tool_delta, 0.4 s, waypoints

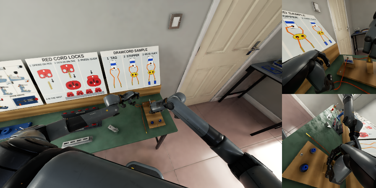R 102 605 358, 1 96 27, -100 1 0, 0, tips 17 39 107, 24 51 109, 6 45 63, -14 43 56. L -35 598 455, 52 85 9, -42 34 -84, 11, tips 17 -27 108, 26 -66 109, 6 -44 75, -13 -40 67. Base. Head 15 49. Camera 1455, 0 75 66, 100 0 0

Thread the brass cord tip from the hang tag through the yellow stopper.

R501501501501503500500t502504499i500494495m500500500r500500500 L502499498500500500501t500500500i500501500m500500500r500500499 B500500500
